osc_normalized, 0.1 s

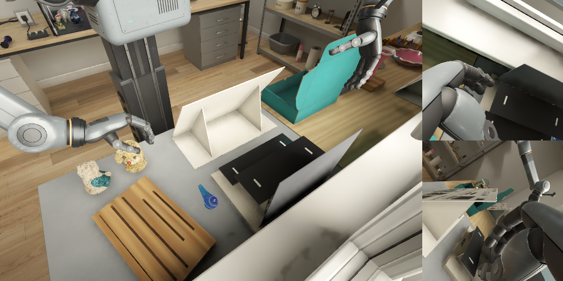R 341 -221 238, 35 41 -84, -7 91 41, 24, tips 17 27 124, 25 67 125, 6 67 124, -14 67 121. L 582 310 354, -21 -80 -56, -69 -29 67, 96, tips 17 13 122, 29 -106 123, 6 -107 125, -18 -107 121. Base. Camera 755 -336 665, -51 45 -73, 66 75 0

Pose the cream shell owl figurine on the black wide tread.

[-0.110, -0.083, -0.039, -0.041, -0.090, 0.075, 0.51, 0.000, 0.000, 0.000, 0.000, 0.000, 0.000, 0.000, 0.000, 0.000, 0.000, 0.000, 0.000, 0.000, 0.000, 0.000, 0.000, 0.000, 0.000, -1.00, 0.000, 0.000, 0.000, 0.000, 0.000, 0.000, 0.000, 0.000, 0.000, 0.000, 0.000, 0.000, 0.000, 0.000, 0.000]
